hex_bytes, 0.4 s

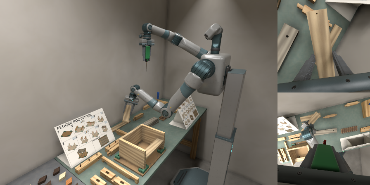R 69 148 1419, 0 100 0, 84 0 54, 42. L -103 645 1394, -29 94 16, -96 -30 -1, 57. Base. Camera 823, 0 31 95, 100 -1 0

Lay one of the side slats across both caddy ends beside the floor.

800800800800800800C0EA1DA6D6A96DA8094BCA1D800800800
